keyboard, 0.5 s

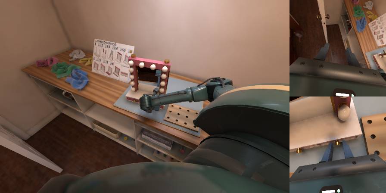R 54 559 486, 23 78 58, 94 -2 -34, 30. L -470 119 115, -46 71 54, 76 0 65, 54. Base. Head -35 44. Camera 605, 0 70 72, 100 0 0

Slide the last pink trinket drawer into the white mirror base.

R> r65 s46
